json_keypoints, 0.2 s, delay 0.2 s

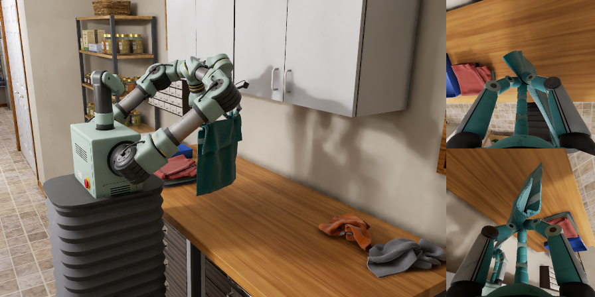R 426 -32 394, 32 12 -94, -34 94 1, 6, tips 0 -9 147, 12 6 146, -7 8 146. L 598 32 396, 32 12 -94, 35 -94 0, 2, tips 0 10 147, -1 -7 144, -10 -2 145. Base. Camera -418 -1452 765, 53 80 -28, 84 -55 1
{"right": {"points": [387.6, -46.5, 506.5, 430.0, -43.9, 393.6, 421.3, -19.8, 393.8], "thumb": [0.0, -9.0, 147.0], "index": [11.6, 5.6, 145.7], "middle": [-7.2, 7.7, 146.0]}, "left": {"points": [559.9, 17.9, 508.5, 601.7, 21.6, 395.5, 593.9, 42.8, 395.6], "thumb": [0.0, 10.2, 147.0], "index": [-1.0, -6.8, 143.8], "middle": [-10.3, -2.5, 144.7]}, "base": [0.0, 0.0, 0.000]}

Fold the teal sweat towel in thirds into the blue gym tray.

{"right": {"points": [387.2, -47.3, 526.2, 431.4, -50.1, 413.2, 418.7, -15.2, 413.4], "thumb": [0.0, 14.4, 132.5], "index": [-15.0, -8.6, 127.0], "middle": [15.8, -9.1, 126.1]}, "left": {"points": [559.9, 17.9, 526.7, 604.5, 15.0, 413.8, 591.6, 49.5, 413.8], "thumb": [0.0, -12.6, 133.0], "index": [-18.5, 10.9, 126.0], "middle": [14.5, 8.2, 127.8]}, "base": [-0.1, 0.0, 0.000]}
